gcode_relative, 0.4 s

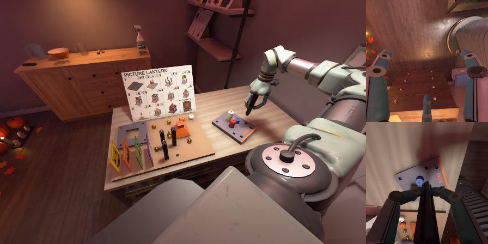R 269 -683 172, 1 1 -100, -62 78 0, 17, tips 0 -16 147, 12 7 146, -16 9 147. L 308 501 237, 0 0 -100, 0 -100 0, 142, tips 0 82 147, 71 -41 147, -71 -41 147. Base. Head -40 46. Camera 84 -53 613, 53 -45 -72, -65 -76 0

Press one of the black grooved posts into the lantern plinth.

T1 G91 G1 X-2.9 Y-12.2 Z-45.4 A-0.2 B0.0 C-4.9 S1.8
T2 G91 G1 X-0.1 Y-0.4 Z0.2
